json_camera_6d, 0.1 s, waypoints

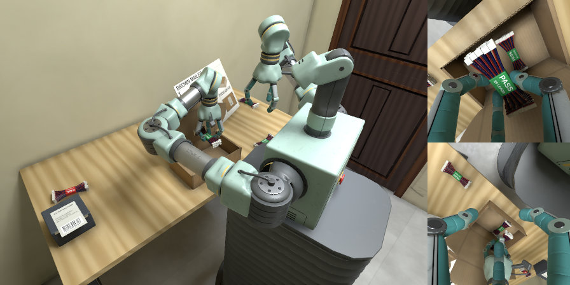R 176 -141 904, -1 79 62, -60 49 -63, 69, tips 0 -43 146, 37 21 147, -37 21 147. L -18 -28 1026, -1 79 62, -79 37 -49, 29, tips 0 27 147, 17 -12 145, -16 -11 145. Base. Camera 773, 1 -79 -62
{"right": {"position": [0.176, -0.141, 0.904], "rotation": [0.799, 0.379, -0.467, -0.601, 0.486, -0.634], "gripper": 0.069, "thumb": [0.000, -0.043, 0.146], "index": [0.037, 0.021, 0.147], "middle": [-0.037, 0.021, 0.147]}, "left": {"position": [-0.018, -0.028, 1.026], "rotation": [0.611, 0.494, -0.619, -0.792, 0.368, -0.488], "gripper": 0.029, "thumb": [0.000, 0.027, 0.147], "index": [0.017, -0.012, 0.145], "middle": [-0.016, -0.011, 0.145]}, "base": [0.000, 0.000, 0.000]}

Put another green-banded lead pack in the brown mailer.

{"right": {"position": [0.176, -0.141, 0.904], "rotation": [0.799, 0.379, -0.467, -0.601, 0.489, -0.632], "gripper": 0.070, "thumb": [0.000, -0.043, 0.146], "index": [0.038, 0.022, 0.147], "middle": [-0.038, 0.022, 0.147]}, "left": {"position": [-0.006, -0.005, 1.069], "rotation": [0.652, 0.473, -0.593, -0.758, 0.393, -0.520], "gripper": 0.014, "thumb": [0.000, 0.018, 0.144], "index": [0.015, -0.004, 0.142], "middle": [-0.013, -0.005, 0.143]}, "base": [0.000, 0.000, 0.000]}
